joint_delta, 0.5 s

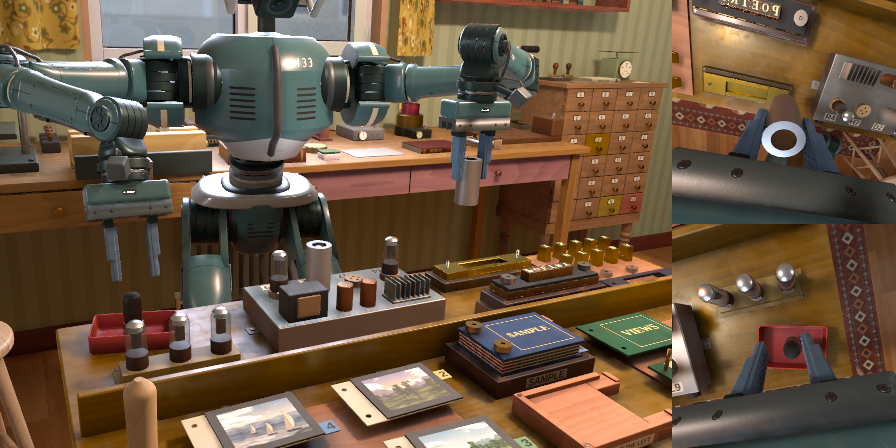R joints 97 56 -103 100 -99 66 -144, 540 -270 814, 34 6 -94, 18 -98 0, 39. L joints 100 56 -85 101 98 -101 57, 454 272 920, 1 0 -100, 17 -99 0, 39. Torso joints 253. Camera 1402 -241 1142, -92 27 -29, 27 96 4

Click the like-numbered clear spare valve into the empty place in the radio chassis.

R477353521327527501471500 L500500500500500500500491
